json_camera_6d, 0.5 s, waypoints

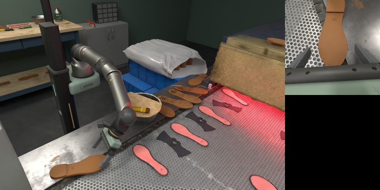R -197 268 847, -60 79 16, -45 -49 75, 110. Base. Camera 733, 3 -85 -53
{"arm": {"position": [-0.197, 0.268, 0.847], "rotation": [-0.667, -0.376, -0.643, -0.448, -0.487, 0.750], "gripper": 0.110}, "base": [0.000, 0.000, 0.000]}

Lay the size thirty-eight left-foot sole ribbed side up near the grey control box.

{"arm": {"position": [-0.216, 0.304, 0.857], "rotation": [-0.669, -0.378, -0.640, -0.443, -0.488, 0.752], "gripper": 0.110}, "base": [0.000, 0.000, 0.000]}
